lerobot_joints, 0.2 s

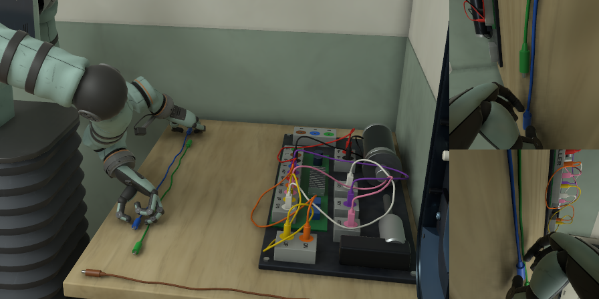R joints 76 12 -114 99 96 -139 157, 344 -103 845, -1 -70 -72, 100 -1 0, 15, tips 14 20 91, 15 59 92, 6 36 62. L joints -12 25 -13 118 -5 -84 33, 345 393 845, 0 70 -72, -100 0 0, 16, tips 14 -20 90, 14 -59 92, 6 -36 62. Torso joints 330. Base. Camera 679 -1154 1484, -14 91 -40, 99 16 1
{"right_j1.pos": 75.7, "right_j2.pos": 11.7, "right_j3.pos": -113.8, "right_j4.pos": 99.2, "right_j5.pos": 96.5, "right_j6.pos": -139.0, "right_j7.pos": 156.9, "right_grip.pos": 19, "right_thumb_x.pos": 14.0, "right_thumb_y.pos": 19.6, "right_thumb_z.pos": 90.6, "right_index_x.pos": 14.5, "right_index_y.pos": 59.1, "right_index_z.pos": 92.1, "right_middle_x.pos": 5.5, "right_middle_y.pos": 36.2, "right_middle_z.pos": 61.8, "left_j1.pos": -12.2, "left_j2.pos": 24.8, "left_j3.pos": -12.7, "left_j4.pos": 117.8, "left_j5.pos": -4.5, "left_j6.pos": -84.1, "left_j7.pos": 33.3, "left_grip.pos": 19, "left_thumb_x.pos": 14.5, "left_thumb_y.pos": -19.5, "left_thumb_z.pos": 90.4, "left_index_x.pos": 14.2, "left_index_y.pos": -59.4, "left_index_z.pos": 91.7, "left_middle_x.pos": 5.6, "left_middle_y.pos": -36.1, "left_middle_z.pos": 62.2, "t1.pos": 329.7, "forward.pos": 0.0, "left.pos": 0.0, "turn_left.pos": 0.0}

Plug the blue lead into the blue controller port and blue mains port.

{"right_j1.pos": 74.9, "right_j2.pos": 11.7, "right_j3.pos": -113.7, "right_j4.pos": 98.5, "right_j5.pos": 95.2, "right_j6.pos": -138.4, "right_j7.pos": 156.0, "right_grip.pos": 19, "right_thumb_x.pos": 14.1, "right_thumb_y.pos": 20.0, "right_thumb_z.pos": 90.7, "right_index_x.pos": 14.5, "right_index_y.pos": 59.3, "right_index_z.pos": 92.1, "right_middle_x.pos": 5.5, "right_middle_y.pos": 36.6, "right_middle_z.pos": 61.7, "left_j1.pos": -12.2, "left_j2.pos": 24.9, "left_j3.pos": -12.9, "left_j4.pos": 117.0, "left_j5.pos": -4.9, "left_j6.pos": -83.3, "left_j7.pos": 33.6, "left_grip.pos": 20, "left_thumb_x.pos": 14.5, "left_thumb_y.pos": -19.3, "left_thumb_z.pos": 90.4, "left_index_x.pos": 14.3, "left_index_y.pos": -59.4, "left_index_z.pos": 90.9, "left_middle_x.pos": 5.5, "left_middle_y.pos": -36.4, "left_middle_z.pos": 61.6, "t1.pos": 329.7, "forward.pos": -0.1, "left.pos": 0.2, "turn_left.pos": 0.0}
